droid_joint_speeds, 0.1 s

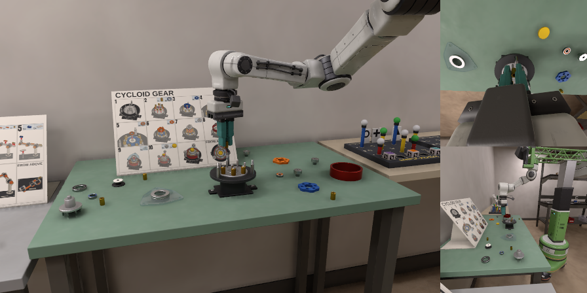R joints 12 60 -97 120 61 -99 93, 646 310 136, 0 0 -100, 24 -97 0, 12. Torso joints 535. Base. Camera -263 546 389, 93 -23 -28, -24 -97 -1

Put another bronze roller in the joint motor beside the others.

[-0.19, 0.03, -0.16, -0.01, -0.05, 0.17, 0.44, 1.00, -0.010, 0.000, 0.000, 0.00]
